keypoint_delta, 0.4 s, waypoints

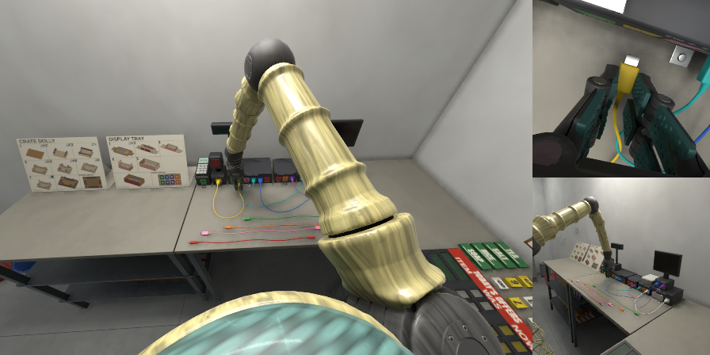R -153 709 725, 0 100 5, 100 0 5, 17. Base. Head -27 42. Camera 762, 0 67 74, 100 0 0

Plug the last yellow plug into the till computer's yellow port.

R500501516517500501483500500 B500500500
